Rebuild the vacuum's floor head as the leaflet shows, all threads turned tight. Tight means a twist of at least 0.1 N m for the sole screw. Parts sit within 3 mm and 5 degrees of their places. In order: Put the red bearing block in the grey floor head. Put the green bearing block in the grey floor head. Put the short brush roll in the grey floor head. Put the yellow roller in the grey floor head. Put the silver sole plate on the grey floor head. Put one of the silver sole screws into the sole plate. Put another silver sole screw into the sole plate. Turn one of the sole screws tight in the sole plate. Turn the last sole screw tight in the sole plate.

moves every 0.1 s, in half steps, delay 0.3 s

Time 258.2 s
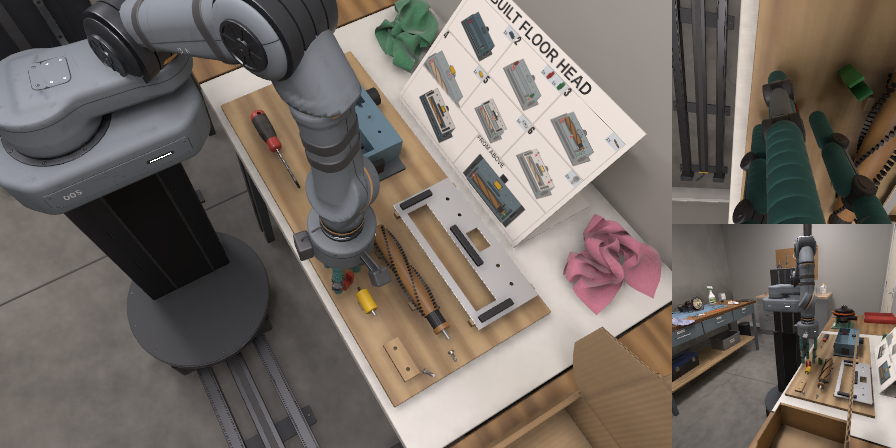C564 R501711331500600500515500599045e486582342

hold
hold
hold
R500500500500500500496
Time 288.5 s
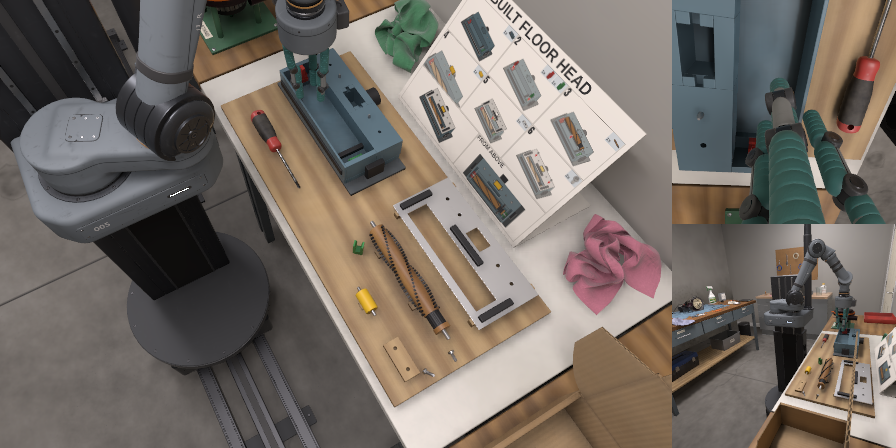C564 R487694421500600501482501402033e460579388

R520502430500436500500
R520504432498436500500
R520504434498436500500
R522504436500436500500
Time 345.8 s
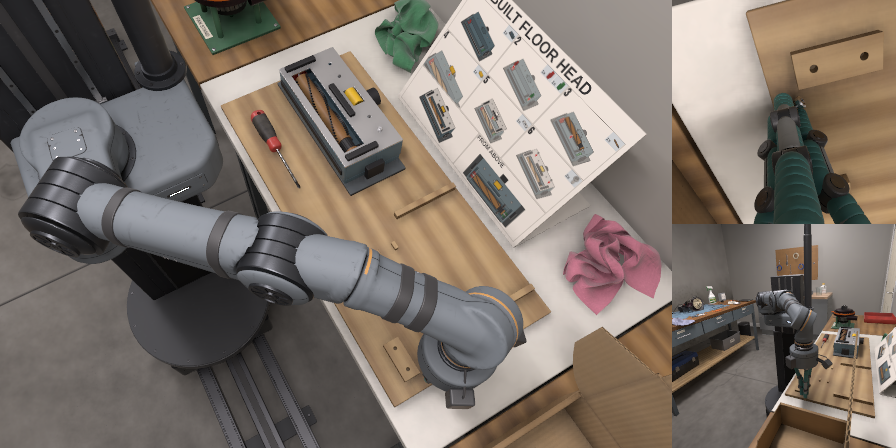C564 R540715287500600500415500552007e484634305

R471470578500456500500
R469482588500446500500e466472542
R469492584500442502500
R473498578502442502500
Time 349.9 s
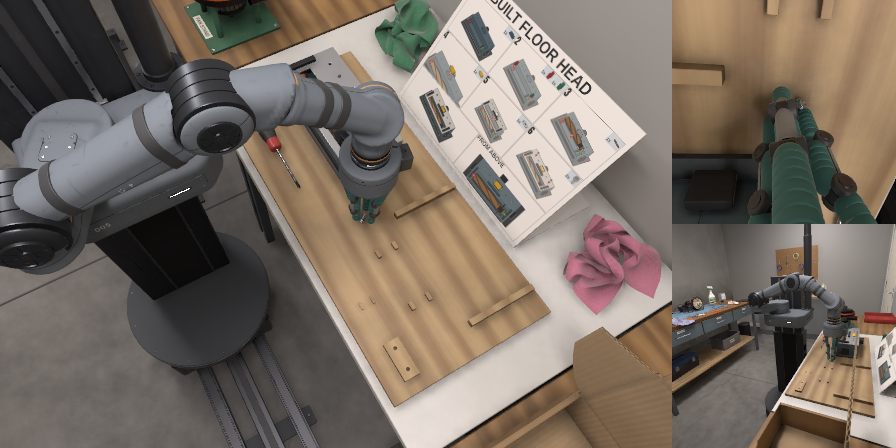C564 R513717364500600500477500403018e462618346

R490494480552504484500e442500426
R492496482556504482500e448516426
R494498486556506482500
R496498486558506482500
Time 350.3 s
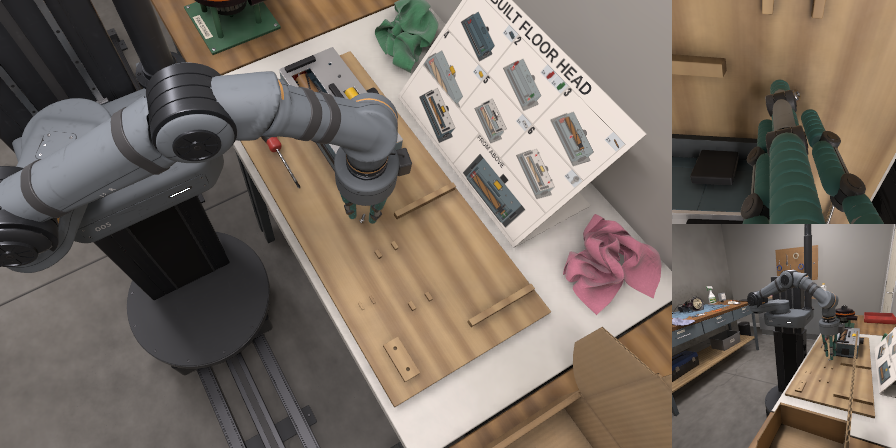C564 R512712362504599515476516404031e456614339

R494500484558504482500
R496500480558504482500
R494500480550504486500
R494500482540504488500
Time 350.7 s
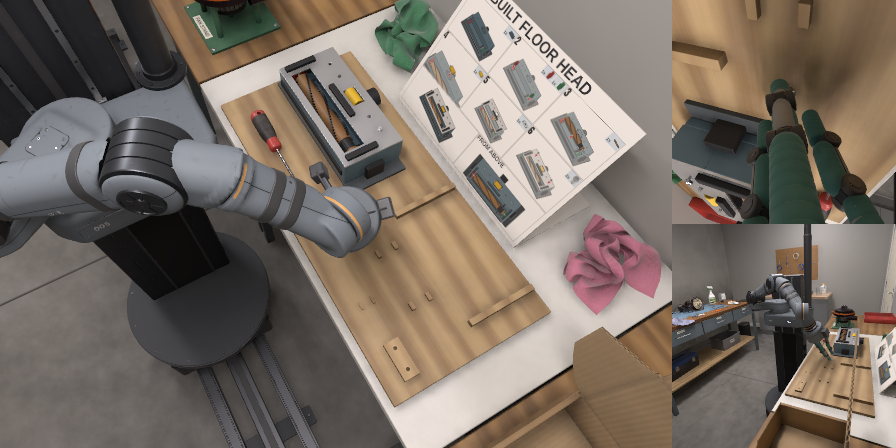C564 R510711359515586548476551417031e447620323

R496500490524502492500
hold
hold
hold
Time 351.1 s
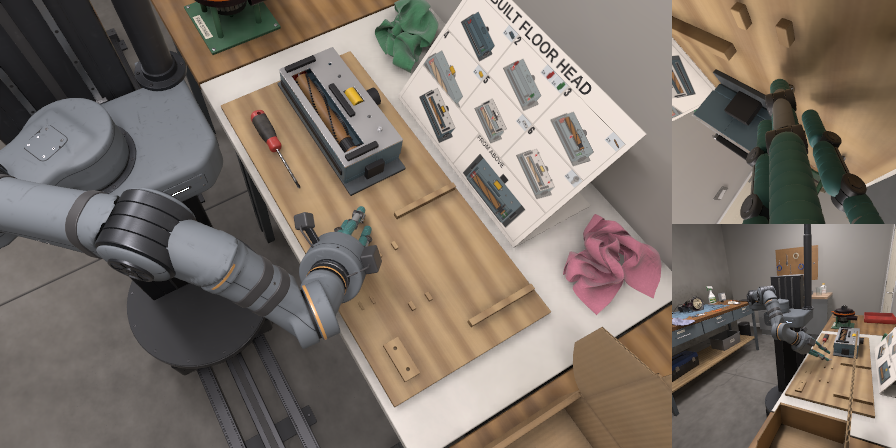C564 R509711355526557578482582446031e445633310

hold
R506508512502500500489
R512516522
R512518524502498500500
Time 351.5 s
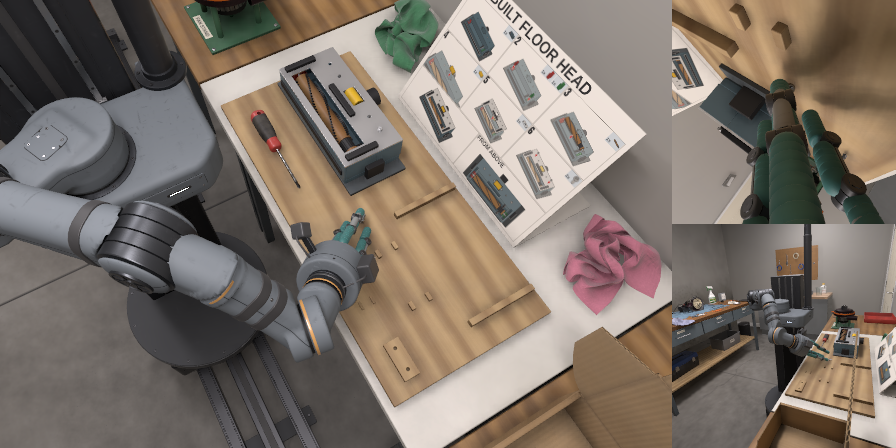C564 R509711355527553580483585449031e445635309

R506516518
R502510508
hold
hold
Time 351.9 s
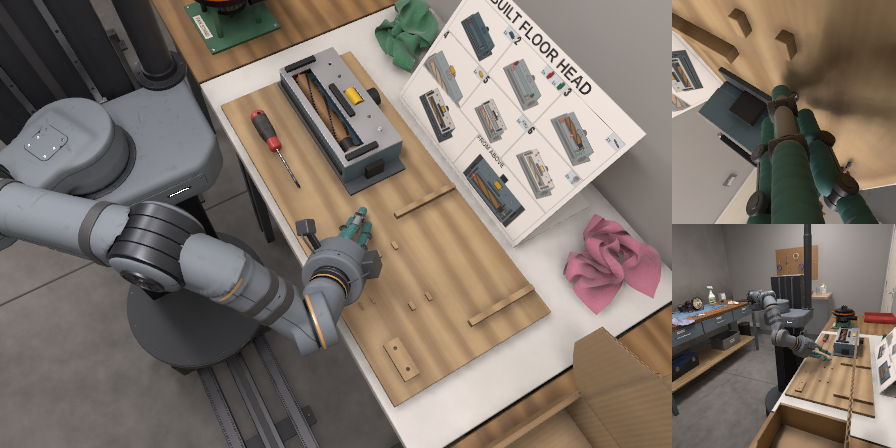C564 R510714358526552581484585450020e447638310

R500504502
R500506502500500500490
hold
hold
hold
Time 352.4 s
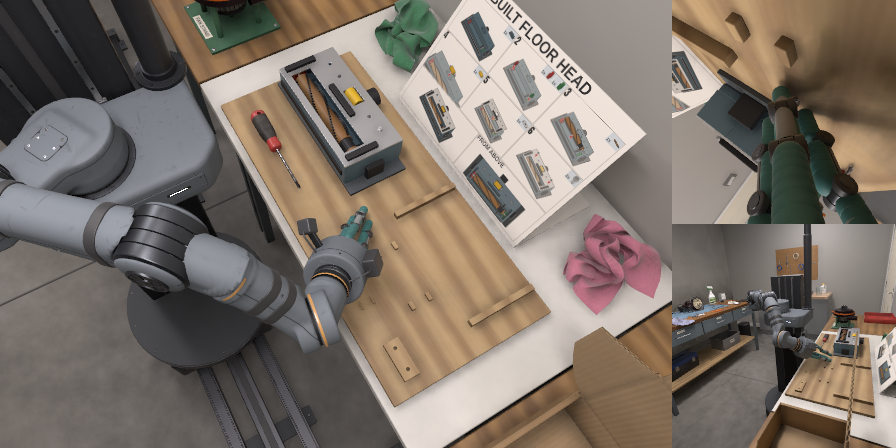C564 R511715359526552581484585451020e447639311

hold
hold
R498502502498500502487
R498500502
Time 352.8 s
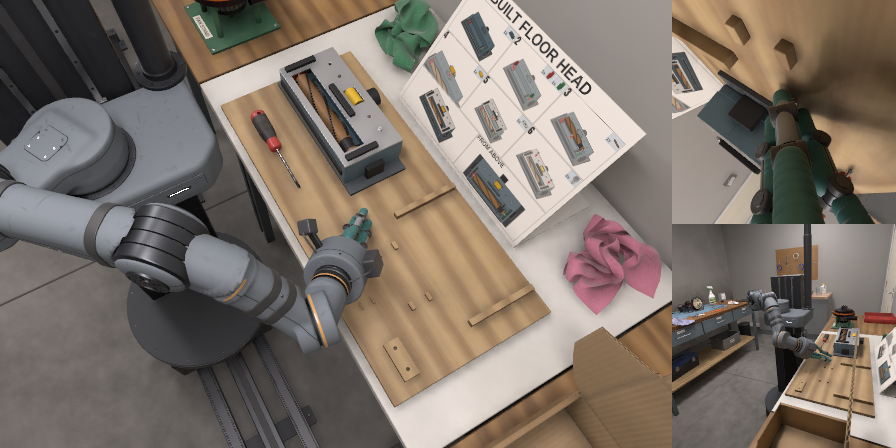C564 R511715359527552581484586451013e447639311

R498498502
R500496500
R500492498500500500507
R500492498
hold
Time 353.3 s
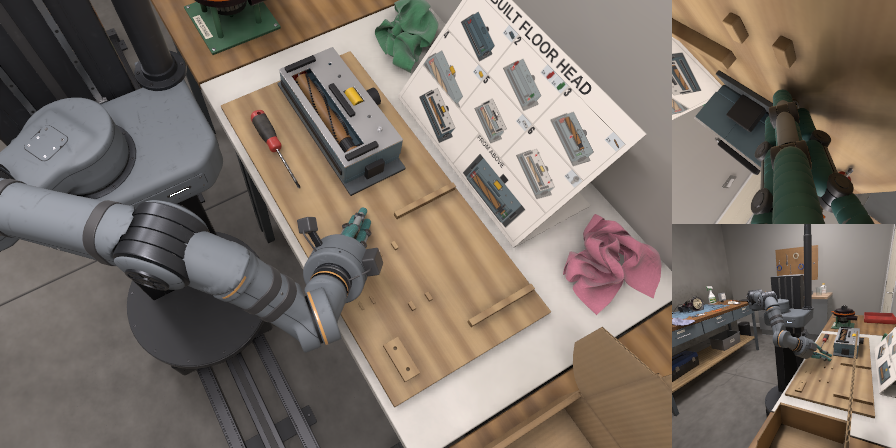C564 R511715359526553581483585450013e447639311

R500498502
hold
R500500500
hold
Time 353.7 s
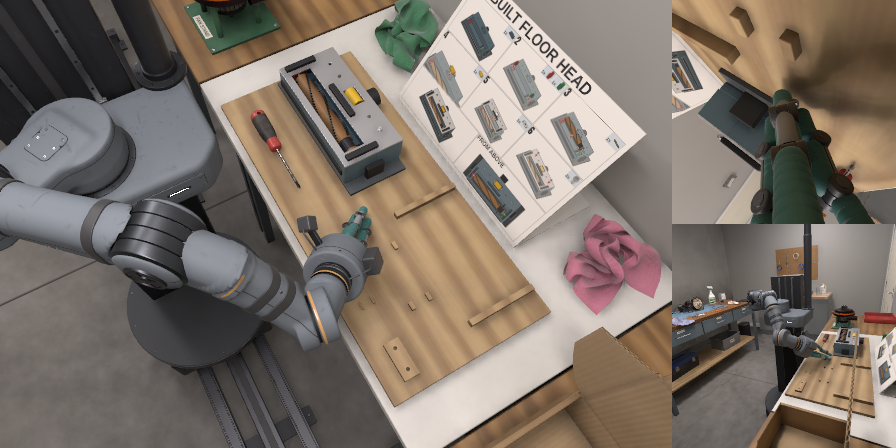C564 R511714359526553581484585450013e447638311

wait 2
R500504500
R500508500
R500508500
R500506500
R500504500
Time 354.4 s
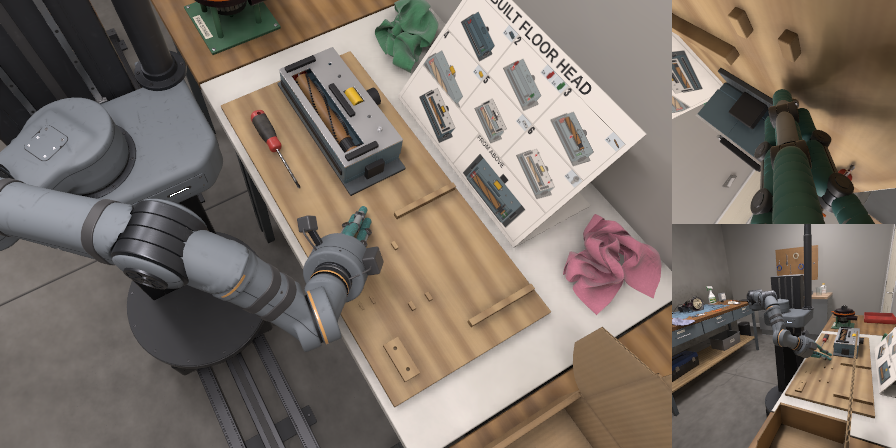C564 R511714359526553581483585450013e447638311

R500502500500500500510
R500502500500500500506
hold
hold
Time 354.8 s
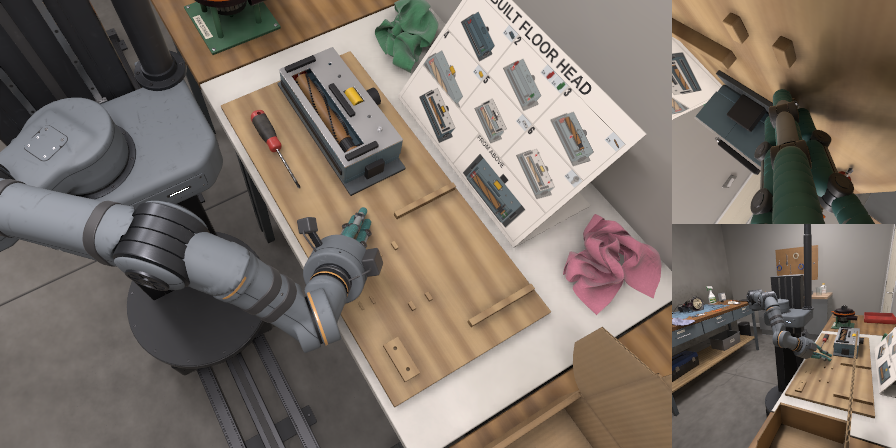C564 R511715359527552581484585450013e447639311

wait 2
R500502502
R500500504
R500502504
hold
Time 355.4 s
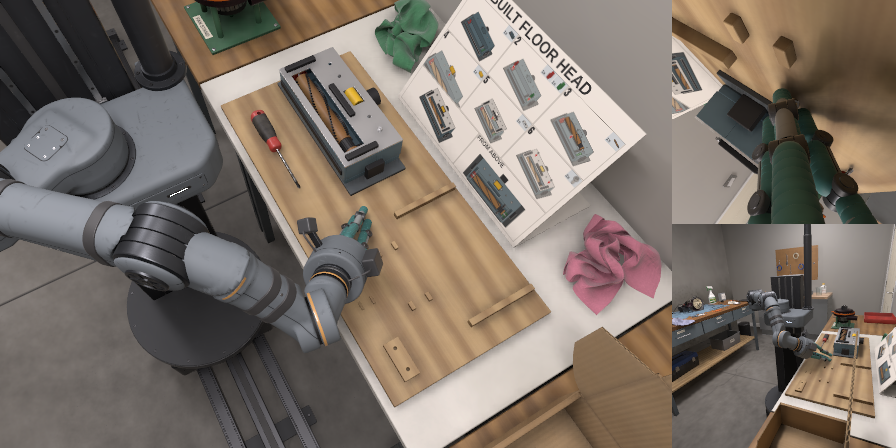C564 R511715359527552581484585450019e447639311

R500504502500500500491
hold
hold
hold
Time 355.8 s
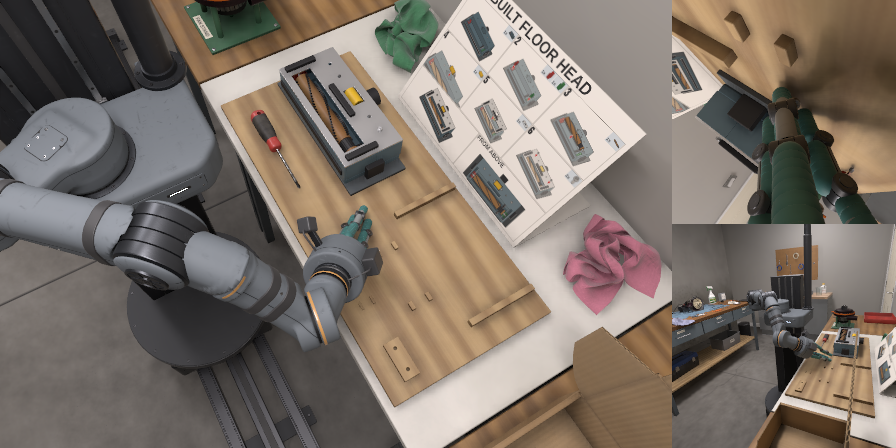C564 R511715359527552581484585450019e447639311

hold
hold
R500502502500500500506
hold
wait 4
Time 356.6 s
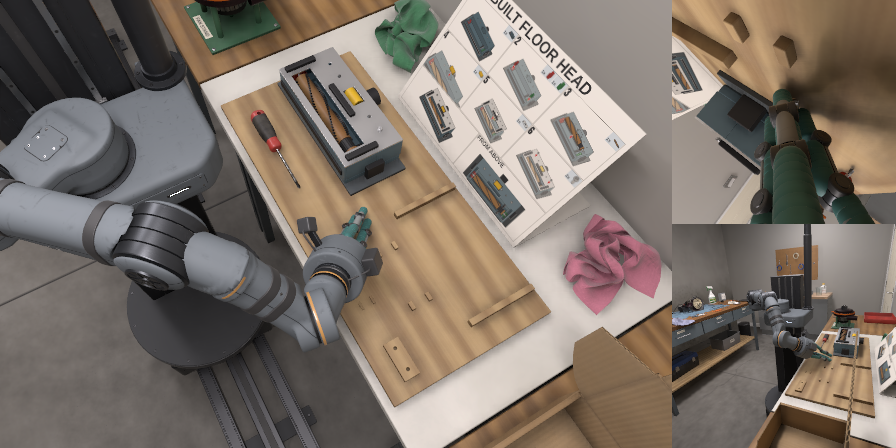C564 R511715360527552581484585450014e447639311

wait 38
R500502502500498500490
hold
R500498502500500502500
R500496502
R500492500500500500506
R500492498
hold
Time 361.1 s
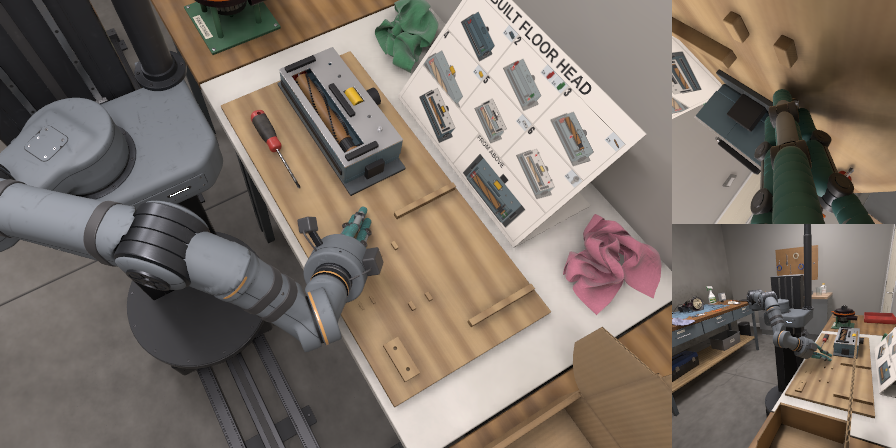C564 R511715360526552581483585450013e447639311

R500498500
hold
hold
hold
hold
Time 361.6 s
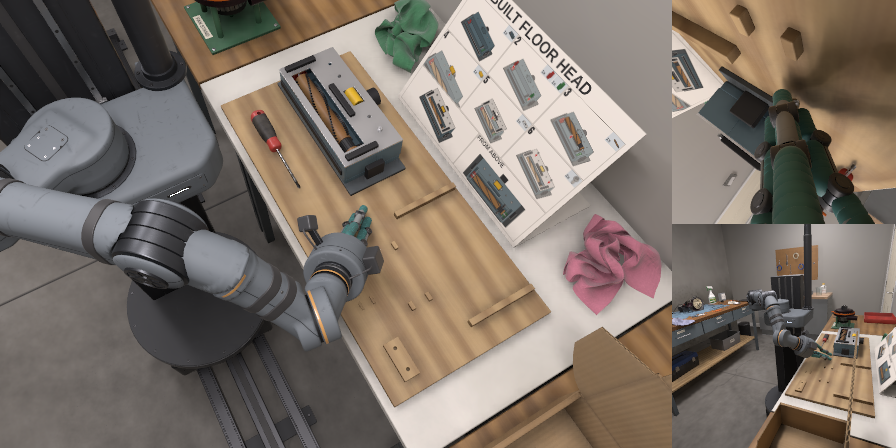C564 R511714360526552581484585450013e447638311

hold
R500474508494496494500
R498446516486492488500
R492428534476486480500
R490422552468480474500
R488430568462474470500e472400570
R486446574460470470500e480398566
